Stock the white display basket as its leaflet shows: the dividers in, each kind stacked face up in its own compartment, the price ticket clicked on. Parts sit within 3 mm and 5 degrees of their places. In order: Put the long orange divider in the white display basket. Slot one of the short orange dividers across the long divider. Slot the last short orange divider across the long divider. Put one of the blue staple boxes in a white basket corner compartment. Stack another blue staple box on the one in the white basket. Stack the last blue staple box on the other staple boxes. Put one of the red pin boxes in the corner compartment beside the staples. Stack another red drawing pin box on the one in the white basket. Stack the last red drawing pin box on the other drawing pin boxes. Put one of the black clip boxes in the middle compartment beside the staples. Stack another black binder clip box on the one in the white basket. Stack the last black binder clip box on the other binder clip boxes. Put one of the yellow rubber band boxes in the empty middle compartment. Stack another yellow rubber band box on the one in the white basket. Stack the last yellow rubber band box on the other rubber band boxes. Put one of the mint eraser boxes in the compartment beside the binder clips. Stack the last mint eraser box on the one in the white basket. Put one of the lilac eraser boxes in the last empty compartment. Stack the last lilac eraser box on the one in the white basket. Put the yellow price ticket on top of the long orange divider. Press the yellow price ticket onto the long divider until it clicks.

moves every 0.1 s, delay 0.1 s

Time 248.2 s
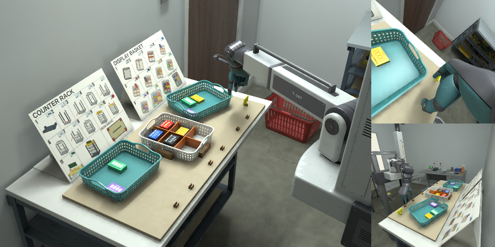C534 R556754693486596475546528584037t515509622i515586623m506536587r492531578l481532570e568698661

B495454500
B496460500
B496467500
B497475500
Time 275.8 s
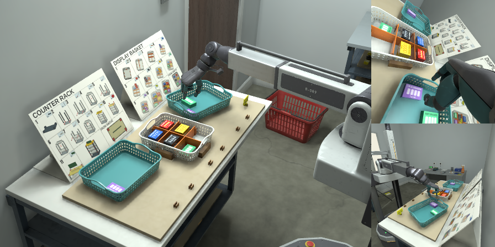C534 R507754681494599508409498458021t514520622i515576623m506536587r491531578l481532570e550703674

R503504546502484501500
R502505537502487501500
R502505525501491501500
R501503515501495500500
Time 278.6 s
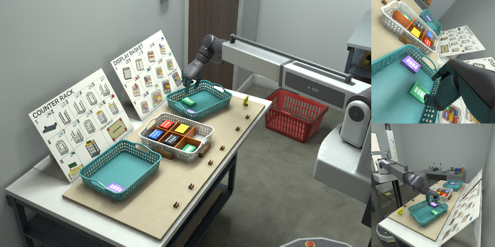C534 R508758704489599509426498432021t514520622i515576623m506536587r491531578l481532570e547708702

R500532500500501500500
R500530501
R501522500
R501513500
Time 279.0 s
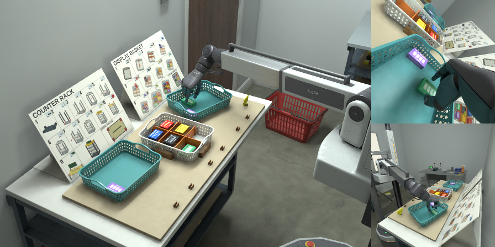C534 R508771704489599509426498433021t514520622i515576623m506536587r491531578l481532570e547720702

R500506500
hold
hold
hold
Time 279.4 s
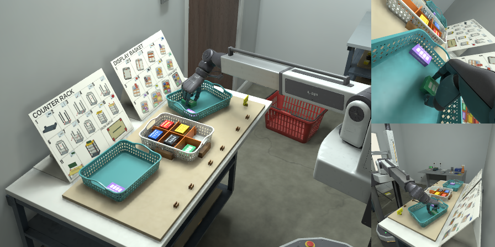C534 R508776704489599509426498433021t514520622i515576623m506536587r491531578l481532570e547723702

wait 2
Rt500501500i500490499
Rt500504500i500488499
Ri500492499
Rt501506499r500500499l501500500
Rt502512498i502489499m500498496r500499496l501499497
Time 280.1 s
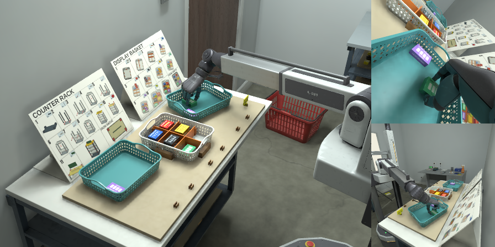C534 R508776704489599509426498433019t514519622i515570623m506536587r491531578l481532570e547723702

Rt502518496i502484497l502499496
Rm500498496r500499496
Rt501518496i502482497m501498496r500499496l502500496
Rm501498496r500499496l501499496
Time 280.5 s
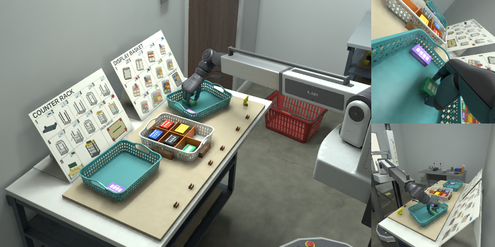C534 R508776704489599509426498433017t515520622i515570623m506535583r492530575l483531567e547723702

Rm500499496r500499496l501499496
Rt502517496m500499496r500499496l501499496
R501499501m500499496r500499496l501500497
R501493501i502484497m500499496r500499496l501500497
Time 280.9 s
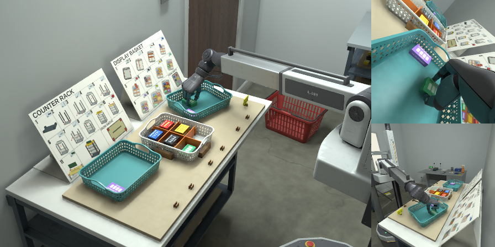C534 R508776704489599509426498433016t514519622i515569623m507533579r492529571l483530562e547723702

R500482500i502485497m500499496r500499496
R500468500t501518496m500499496r500500496l500501498
R500459499
R500459495500502500500m500500497r500500497
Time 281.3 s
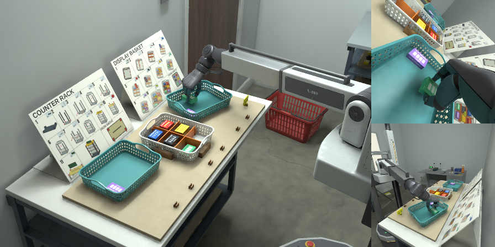C534 R508768704489599509426498433016t515519622i515569623m507532573r492528567l484530558e547716701

R499465486500505500500
R498478470499511500500
R497489456499516499500
R497496448500519499500
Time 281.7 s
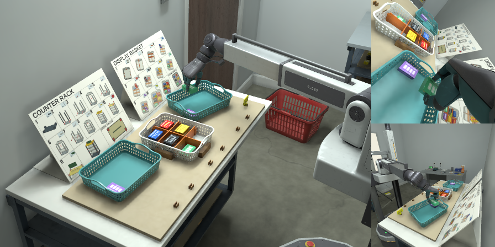C534 R508755700490599510422498438016t515519622i515569623m507532571r492528565l483531557e548703693

R497499445500520500500
R498500444499520500500
R498501445499520500500
R497501445499520500500
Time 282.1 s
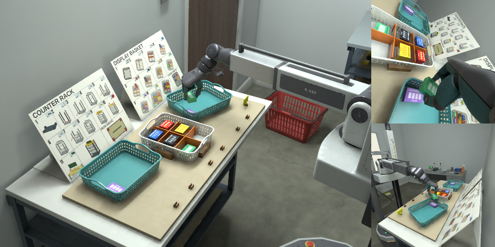C534 R507753677494599512407499462016t515519622i515569623m507532571r492528565l483531557e552702664

R497501445500520500500
R497501445500521500500
R497501445499521500500
R497501445499520500500
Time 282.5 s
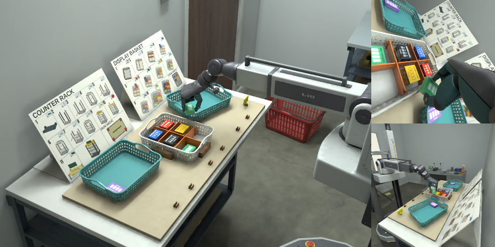C534 R505754653498599512400499492016t515519622i515569623m507532571r492528565l483531557e554703634

R497501446499520500500
R497501446499520500500
R497502449499519500500
R497503456499517500500
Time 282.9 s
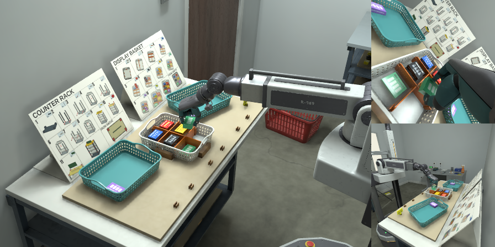C534 R504754625502599511404498527016t515519622i515569623m507532571r492528565l483531557e554703607

R498504466500514500500
R499504478500509501500t500518495m500501499r500501498
R500503488499505500500
R500502495
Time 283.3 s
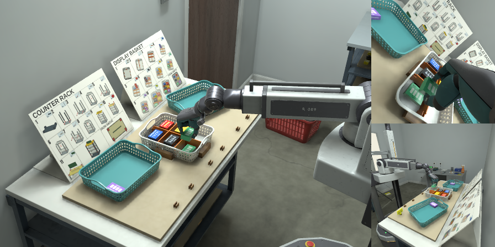C534 R503756609503599511411498546016t515519622i515569623m507532570r492528565l483531557e552704590

hold
hold
hold
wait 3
R500500502
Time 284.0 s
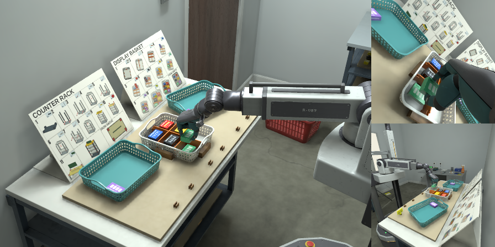C534 R503756608504599510412498547016t514520622i515570623m507533570r492529564l483531557e551704588

hold
R500500502
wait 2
R499506502498502502500
R498513503495504503500
R499522503495504502500
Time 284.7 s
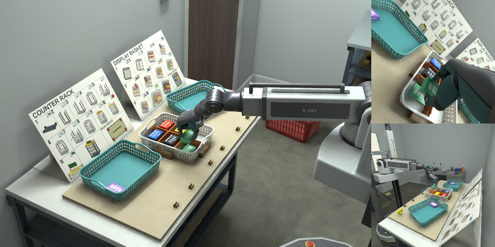C534 R502757608503600509413498548016t514520622i515570623m507533570r492529564l483531557e552705589

R499526502497503502500
R500522501t503517496i503483497
R500514501
R500507502
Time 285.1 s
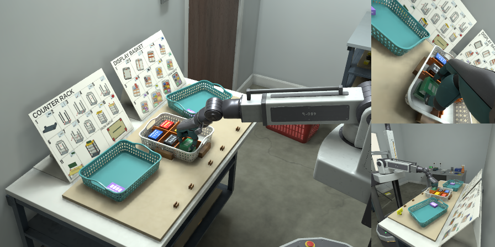C534 R502767608500600504415498552016t514520622i515570623m507533570r492529564l483531557e552714590

hold
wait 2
Rt501509498i501491499r500500499
R500501501t499500500i499500500r500500501l499500500
R500501501499500500500t500499500i500501500r499500500l499500500
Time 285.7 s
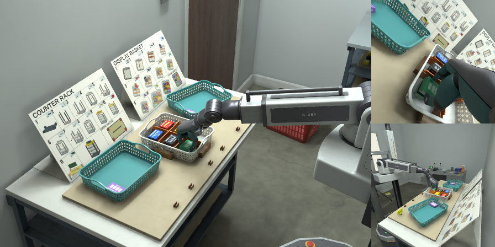C534 R502769609500600504415498552016t515520622i516570623m507533570r492529564l483531557e552715590

R500501501r500500499l501500500
R500501501t501500500i500501500r500500499l501500500
Rt500499500i500501500
Rt500496500i500504500
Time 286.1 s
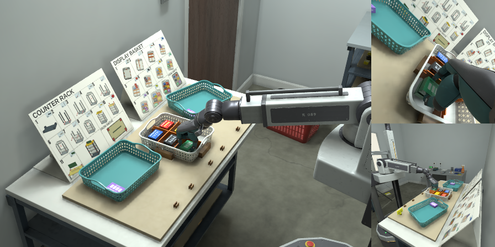C534 R502770609500600503415498552019t515518622i516572623m507533570r492529564l483531556e551715590

Rt500497500
R501501501t500499500i500504500m500500504r500500503l500500502
Rt500501500
R500499501t500503500r500500503l500500502
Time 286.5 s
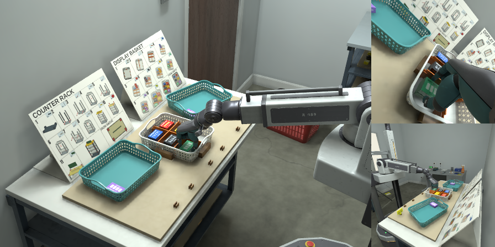C534 R502770609500600503415498552023t515515622i516574623m507533571r492529565l483531557e552716590

Ri500503499m500500502l500500502
R500499501i500504499l500500503
R501499501
hold
